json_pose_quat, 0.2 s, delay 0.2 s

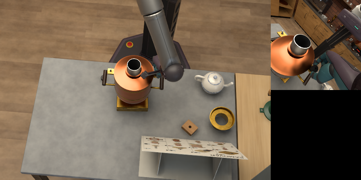R 450 190 1062, 0 0 -100, -78 -63 0, 11, tips 15 29 124, 16 64 125, 7 45 63, -11 43 56, -22 42 51. Base. Camera 1236 417 2571, -40 -16 -90, -44 90 3
{"arm": {"position": [0.450, 0.190, 1.062], "rotation": [0.002, 0.902, -0.432, 0.000], "gripper": 0.011, "thumb": [0.015, 0.029, 0.124], "index": [0.016, 0.064, 0.125], "middle": [0.007, 0.045, 0.063], "ring": [-0.011, 0.043, 0.056], "little": [-0.022, 0.042, 0.051]}, "base": [0.000, 0.000, 0.000]}

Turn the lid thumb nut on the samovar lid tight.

{"arm": {"position": [0.449, 0.189, 1.061], "rotation": [-0.001, 0.959, -0.282, -0.001], "gripper": 0.017, "thumb": [0.015, 0.024, 0.124], "index": [0.016, 0.068, 0.125], "ring": [-0.011, 0.044, 0.055]}}
